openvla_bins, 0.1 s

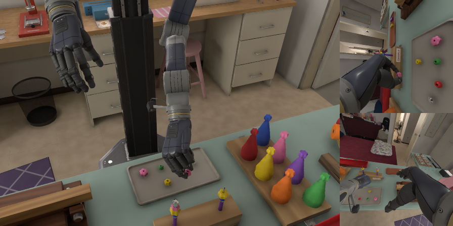R -176 -94 664, 40 77 50, 0 54 -84, 96, tips 15 -12 123, 21 106 124, 4 106 125, -13 107 122, -28 104 102. L 45 154 761, 45 83 33, 49 -54 69, 5, tips 15 -32 125, 16 -60 126, 6 -44 67, -10 -41 60, -21 -40 54. Base. Camera 684, 0 -77 -64

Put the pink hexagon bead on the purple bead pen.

128 128 128 128 128 128 255 128 128 128 128 128 128 128 128 128 128 128 128 128 128 128 132 125 119 128 140 138 0 128 126 127 128 129 127 128 128 127 128 128 127 128 128 128 128 128 128
